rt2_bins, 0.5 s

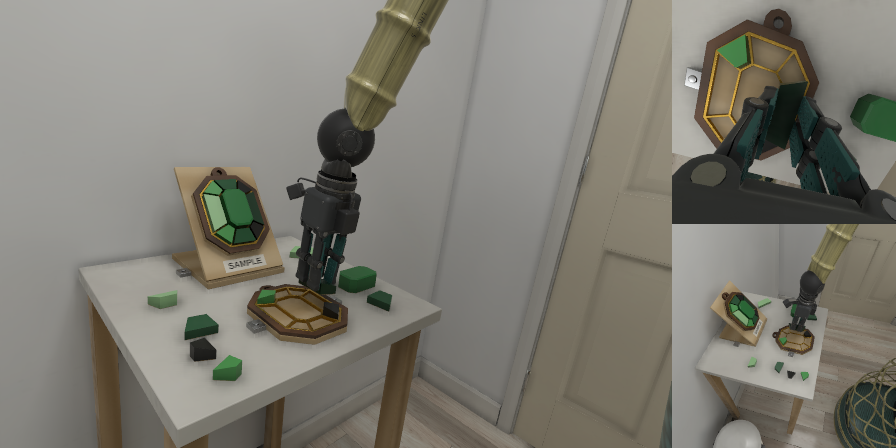R 652 -68 70, 14 1 -99, 4 -100 -1, 25. Base. Camera 196 348 325, 69 -68 -26, -68 -73 11

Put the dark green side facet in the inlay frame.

0 126 125 127 127 128 124 255 128 128 128
